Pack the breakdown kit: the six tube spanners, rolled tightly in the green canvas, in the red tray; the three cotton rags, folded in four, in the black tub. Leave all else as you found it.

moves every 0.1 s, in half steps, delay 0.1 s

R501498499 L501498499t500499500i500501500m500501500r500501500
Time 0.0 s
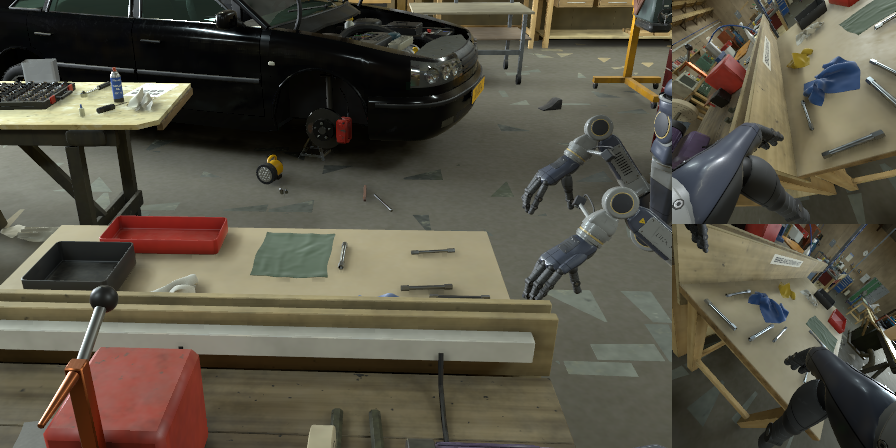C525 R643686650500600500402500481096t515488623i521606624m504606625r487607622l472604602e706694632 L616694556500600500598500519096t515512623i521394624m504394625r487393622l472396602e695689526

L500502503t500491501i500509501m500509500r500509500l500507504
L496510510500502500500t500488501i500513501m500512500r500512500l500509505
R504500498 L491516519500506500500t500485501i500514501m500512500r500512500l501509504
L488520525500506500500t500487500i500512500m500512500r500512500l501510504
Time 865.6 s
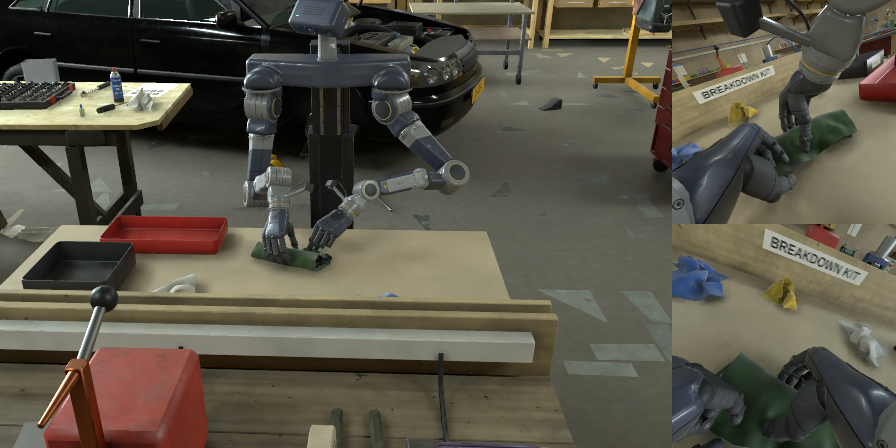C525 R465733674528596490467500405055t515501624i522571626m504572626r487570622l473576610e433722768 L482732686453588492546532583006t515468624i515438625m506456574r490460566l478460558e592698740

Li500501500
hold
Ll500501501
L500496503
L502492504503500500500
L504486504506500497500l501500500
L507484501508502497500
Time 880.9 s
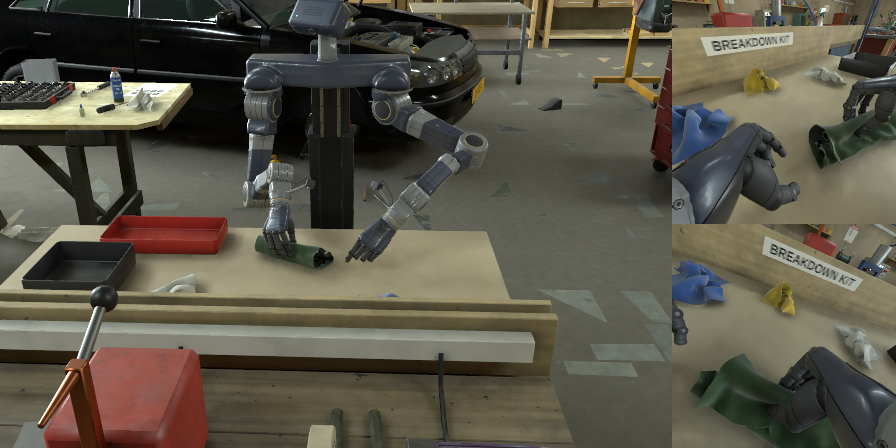C525 R466729674526596488467497406015t517521625i520551626m504550627r488552621l473549609e433722767 L511727665449581529549499587025t515481624i515425625m506456574r490460566l479461559e603673729

R499492501497500500500
Rt500521495i498490496m500493496
Rt501524495i497489496
Rt501526494i497488495m501492496r500499500
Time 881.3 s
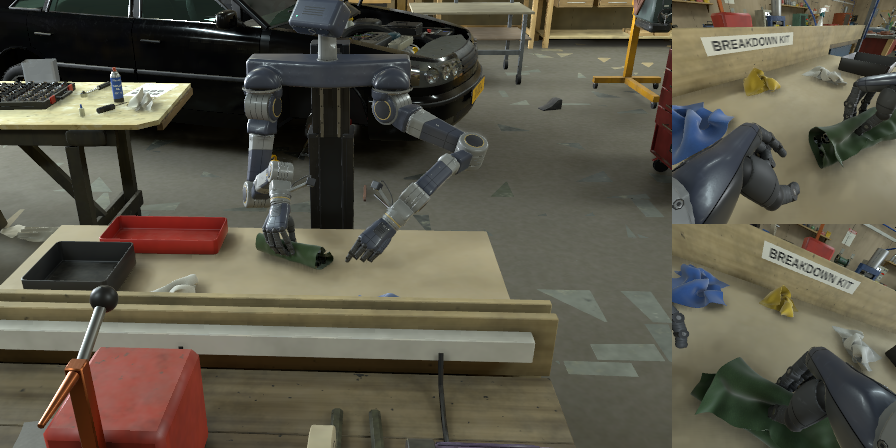C525 R466728674526596486467495406015t515520626i522551626m503550627r488552621l473549609e433722767 L511727665449581529549499587025t515481624i515425625m506456574r490460566l479461559e603673729

Rt501527493i498487495
Rt502529492i499486494m501491495
Rt502530492i500485494r500499499
hold
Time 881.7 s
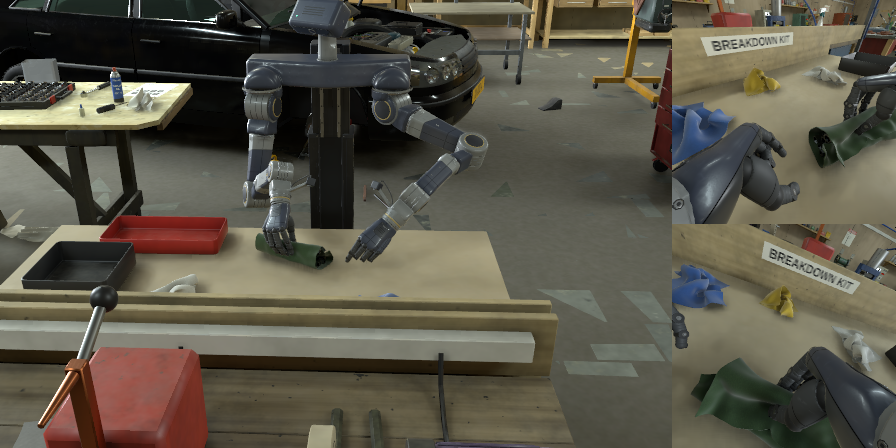C525 R466728674526596486467495406014t515521625i518551626m503550627r488551621l473549609e433722767 L511727665449581529549499587025t515481624i515425625m506456574r490460566l479461559e603673729

Rr500499500
hold
hold
hold
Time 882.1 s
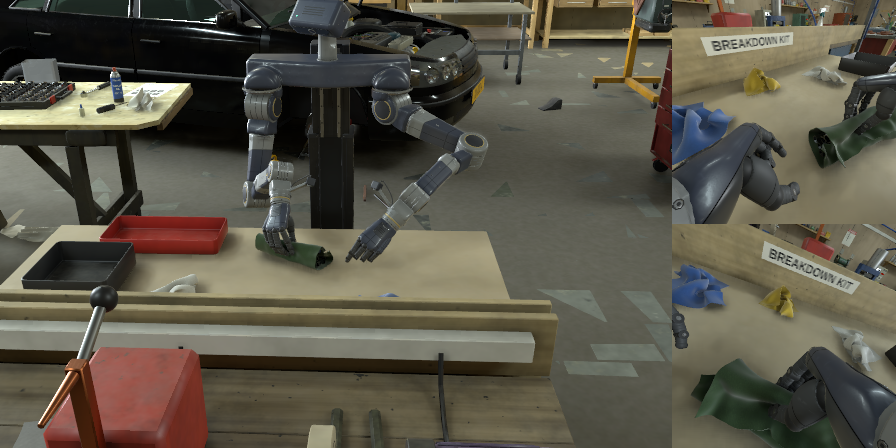C525 R466728674526596486467495406014t515521626i522551626m502550627r488550621l473549609e433722767 L511727665449581529549499587025t515481624i515425625m506456574r490460566l479461559e603673729

Rr500499500
Rt502528493i498486495
Rt501525494i498488495m502492496
Rt502527493i498487495
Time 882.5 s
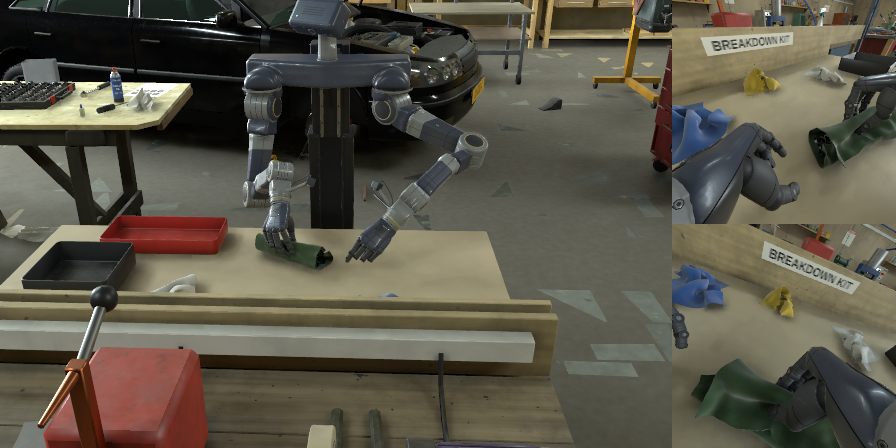C525 R466728674526596486467495406015t515521626i522551626m502550627r488550621l473549609e433722767 L511727665449581529549499587025t515481624i515425625m506456574r490460566l479461559e603673729

Rt501521495i499490496m502493497
Rt501519496i499491497m501494497
hold
hold
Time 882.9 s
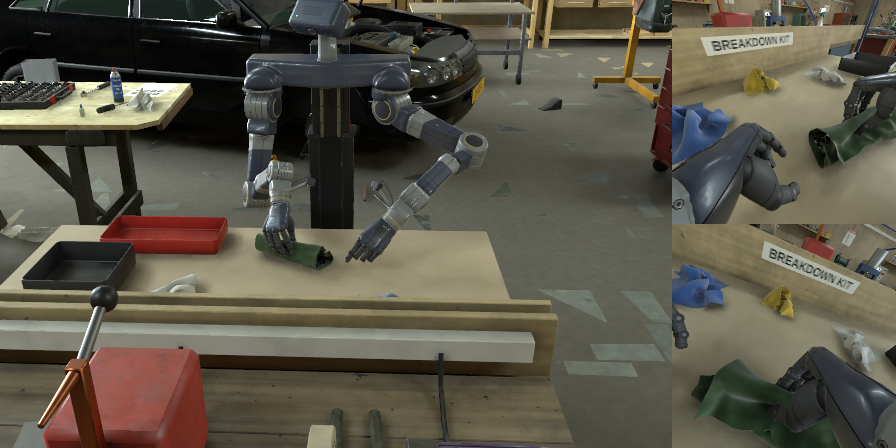C525 R466728674526596486467495406015t515520626i521550626m503550627r488550621l473549609e433722767 L511727665449581529549499587025t515481624i515425625m506456574r490460566l479461559e603673729

hold
hold
R499498504
R499496504
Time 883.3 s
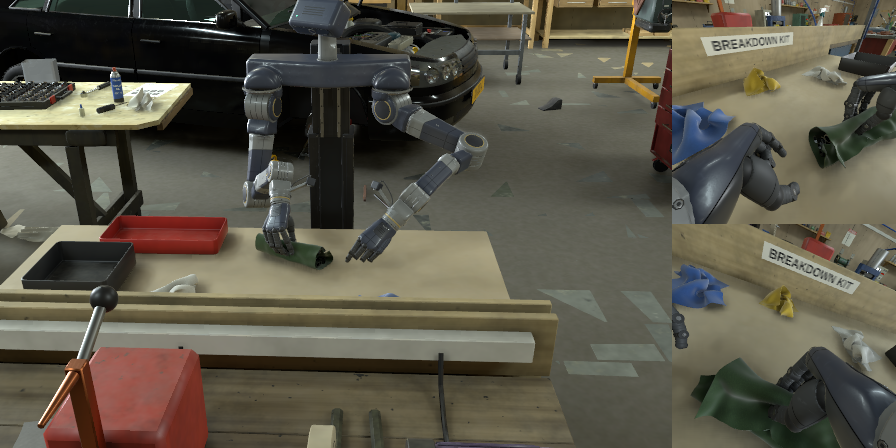C525 R466728674526596486467495406015t515520626i521550626m503550627r488550621l473549609e433722767 L511727665449581529549499587025t515481624i515425625m506456574r490460566l479461559e603673729

R499492501499500501500 L500496503
R499488501 L500492503
R499482501496500502500t501522496i499491497m501493497 L499490501
R497478503494500500500t501524495i499490496 L497488503
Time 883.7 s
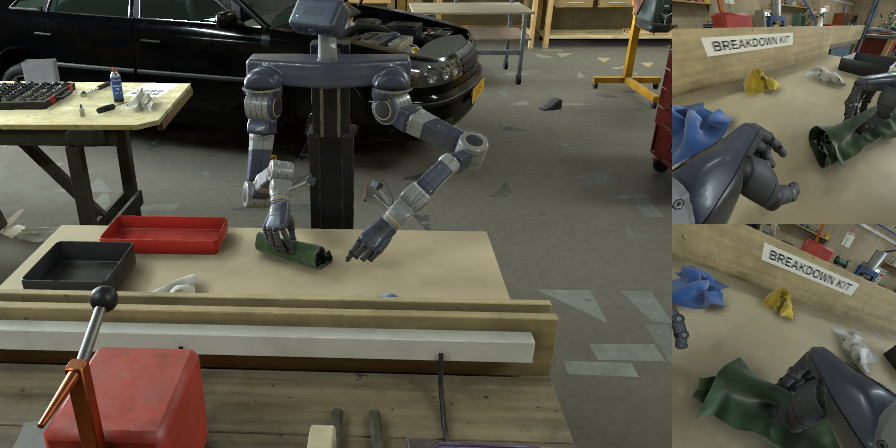C525 R466726674525596486467494406015t515520625i521550626m503550627r487550621l473549609e433722767 L511727665449581529549499587025t515481624i515425625m506456574r490460566l479461559e603672729

R497476503494500500500t502526494i499489495m501492496 L499486504
R496472502494502500500t502527493i499487495r500499499 L500484506
R496474502494498500500t502526492i499486494m501493496 L498484509
R496478502494494500500t502525493i498485494 L498482511500498500500
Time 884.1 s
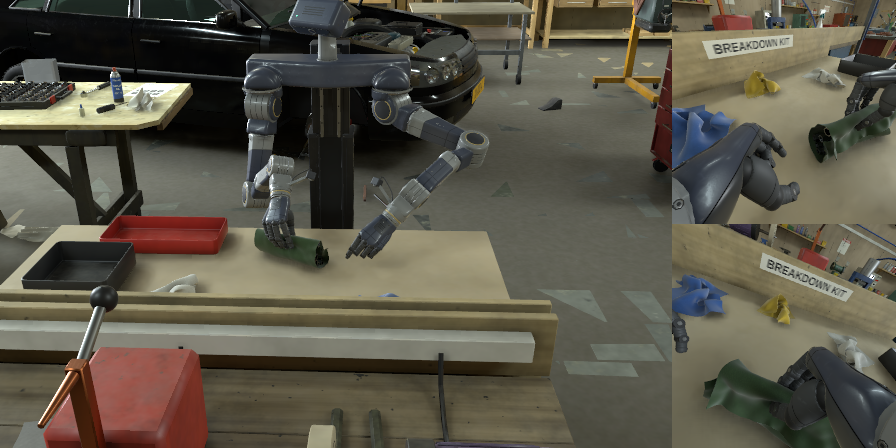C525 R465721674524595481467490406008t515526625i522552626m503546625r488549621l473550609e432722766 L511724666449581529549499587025t515481624i515425625m506456574r490460566l479461559e604671730

R496480502496494502500 L499482513500496500500
R496482502496492502500 L498480514499496501500
R496482502494492500500 L496480516499496501500
R496482502494492500500 L498482517500496500500
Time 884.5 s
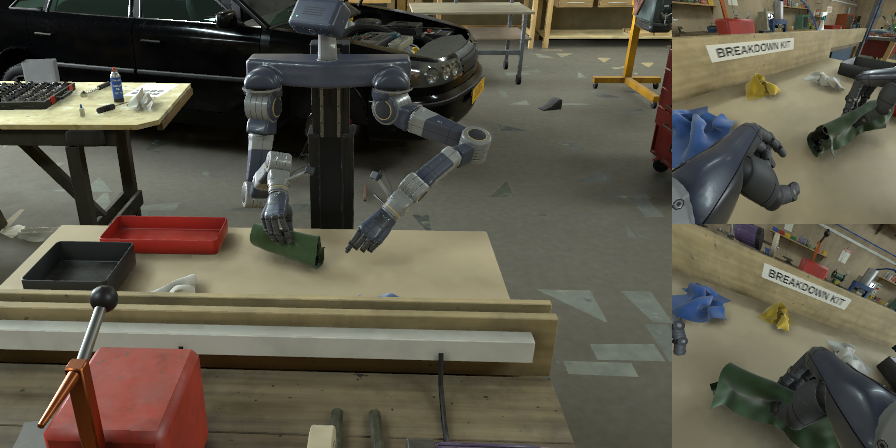C525 R465718674525595480472487405008t514526625i520552626m503546625r488549620l472550609e432722766 L511720668448581527546500589025t515481624i515425625m506456574r490460566l479461559e606668731

R494482500494492500500 L498482517500496500500e509474502
R494482500494492500500 L499482516500496500500e509474502
R496484502496492502500 L498482517500496500500
R496484502497492500500 L496482516500496500500
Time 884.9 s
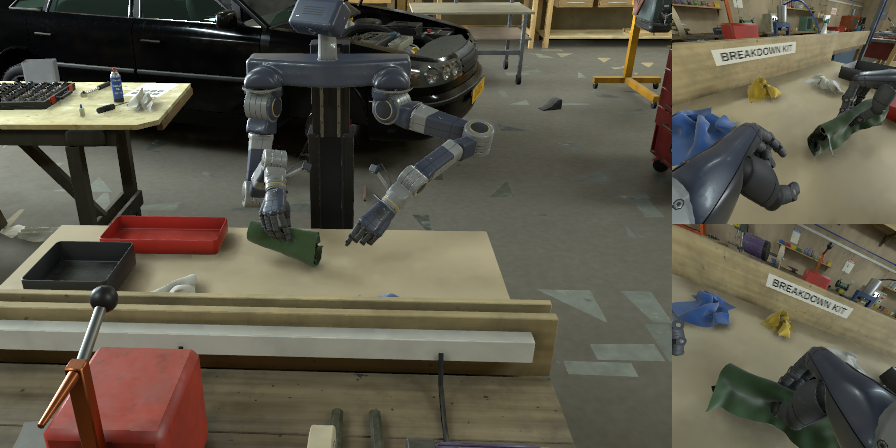C525 R464715673525594477478483404008t514526625i520552626m503546625r488549620l473550609e432722766 L511716671447581526544500590025t515481624i515425625m506456574r490460566l479461559e608662733

R494482500496492499500 L496482516500496500500
R494482500494492500500 L499482516500496500500
R494482503494492500500 L499482516500496500500
R494482503496492502500 L498480517
